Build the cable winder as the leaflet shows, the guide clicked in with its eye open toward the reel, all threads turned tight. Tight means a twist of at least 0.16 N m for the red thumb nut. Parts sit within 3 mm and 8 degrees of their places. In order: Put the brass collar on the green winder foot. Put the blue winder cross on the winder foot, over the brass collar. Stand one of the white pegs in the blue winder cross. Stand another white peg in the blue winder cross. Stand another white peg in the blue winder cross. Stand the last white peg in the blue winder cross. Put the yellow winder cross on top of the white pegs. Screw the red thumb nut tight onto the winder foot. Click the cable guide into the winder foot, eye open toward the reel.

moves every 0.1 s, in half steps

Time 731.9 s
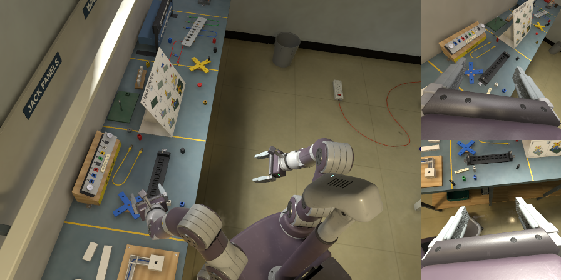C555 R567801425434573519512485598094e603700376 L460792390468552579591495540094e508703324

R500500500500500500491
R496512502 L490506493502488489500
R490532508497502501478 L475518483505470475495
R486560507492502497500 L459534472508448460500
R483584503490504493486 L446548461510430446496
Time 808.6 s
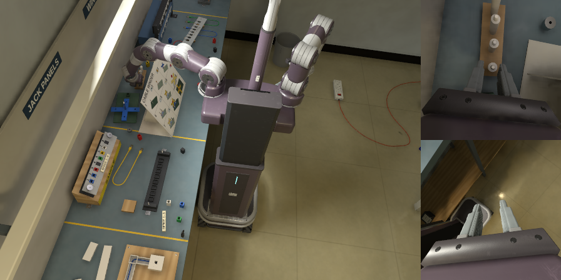C555 R620843588467587538576500566036e636724559 L416880614507587549599500487029e449774568

hold
L502496500500500500471
hold
hold
hold
L502494498
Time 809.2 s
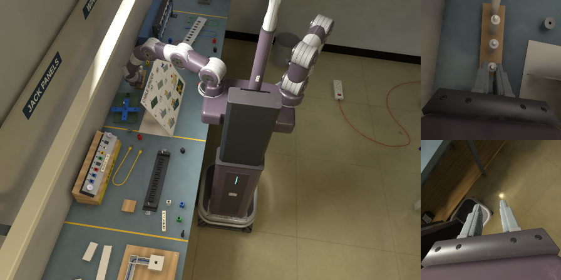C555 R620843588467587538576500566036e636724559 L416880614507587549599500487014e449774568

L501474496
L503452492
L504438473504504499500
L504438451506508499500
L504446423506512499500
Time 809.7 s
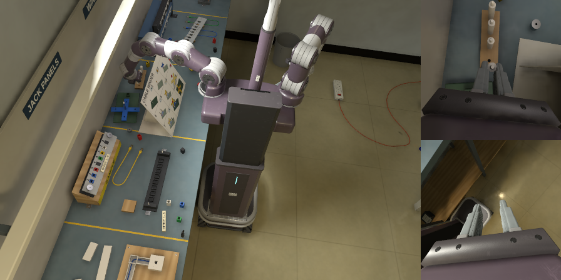C555 R620844588467587537576501566036e636724559 L416868607508585551599501484014e449763564

L503460405506512497500
L504476395504510497500
L504492391500508498500
L504498391498508500500
L506504390498508500500
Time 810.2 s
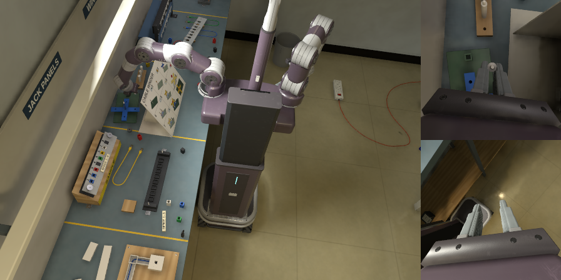C555 R620843588467587538576500566036e636724559 L416864581513584552597500476014e446757547

L504514397496508501500
L504526407492508501500
L503530431492508501500
L502528453494506501500
L501516478
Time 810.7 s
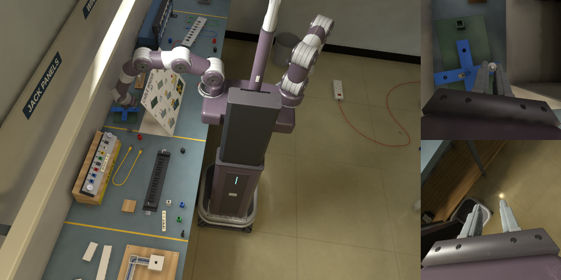C555 R620843588467587538576500566036e636724559 L416870562515586548595500470014e444761535

hold
hold
hold
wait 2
Le494494503
hold
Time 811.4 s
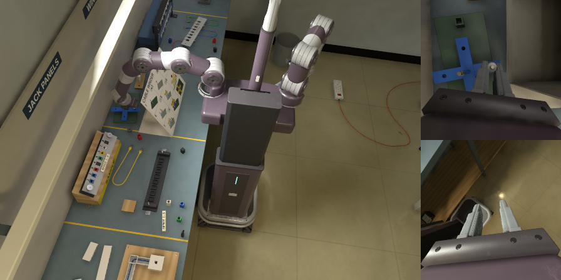C555 R620843588467587538576500566036e636724559 L416870562515587548595500470014e444761534

hold
hold
L504504501
L506508501498500500500
L506512501
L504510499
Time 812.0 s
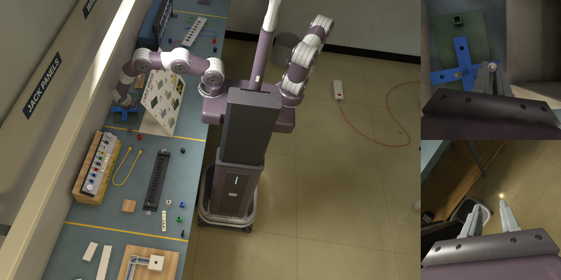C555 R620843588467587538576500566036e636724559 L417872562515587547595500470014e444762535

L502506500
hold
hold
hold
L502498500500500500514
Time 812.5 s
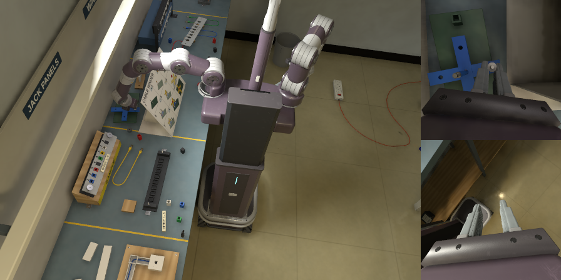C555 R620843588467587538576500566036e636724559 L417873562515587547595500470019e444763535

hold
hold
hold
L499484496
L499460492
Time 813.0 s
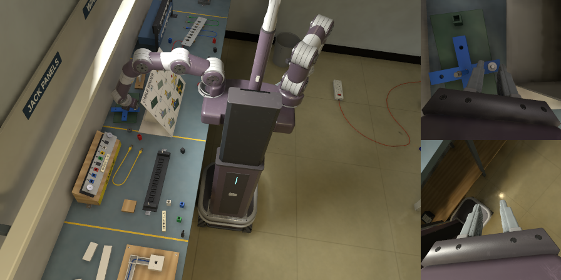C555 R620843588467587538576500566036e636724559 L417872562515587547595499470028e444762535

L499446508
L498450543502496500500
L498468577504494499500
L497486601504492499500
L499498611504492499500
